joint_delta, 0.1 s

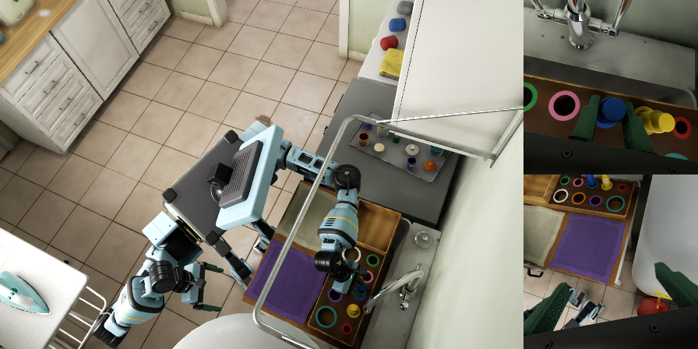R joints 146 75 -59 132 -59 91 -155, 340 -252 317, 42 40 -82, 69 -73 0, 110. L joints 123 18 -88 87 57 -90 85, 652 87 109, 56 16 -81, 29 -96 0, 29. Torso joints 363. Base. Camera 800 -235 1596, -43 25 -87, 71 68 -16

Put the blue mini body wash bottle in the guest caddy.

L496500498500496502502496
